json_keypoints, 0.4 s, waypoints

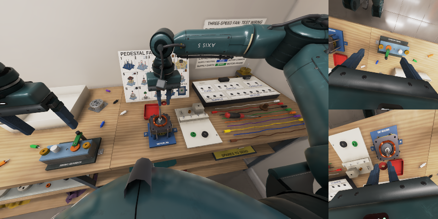R 441 -67 182, 1 -1 -100, 0 100 -1, 23. L 334 261 230, 0 -1 -100, 0 100 -1, 102. Base. Head -10 45. Camera 109 -13 473, 70 -12 -71, -17 -99 0
{"right": {"points": [439.9, -66.1, 302.2, 440.6, -88.6, 182.4, 440.4, -45.4, 182.0]}, "left": {"points": [333.8, 262.1, 350.2, 334.4, 321.9, 229.6, 334.3, 200.0, 230.8]}, "base": [0.0, 0.0, 0.000], "head": [-0.166, 0.785]}

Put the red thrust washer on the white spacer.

{"right": {"points": [430.0, -53.2, 304.7, 430.4, -73.7, 184.9, 430.3, -34.0, 184.6]}, "left": {"points": [334.9, 261.0, 350.5, 334.5, 321.2, 230.2, 334.6, 199.4, 230.8]}, "base": [0.2, 0.2, 0.000], "head": [-0.165, 0.785]}
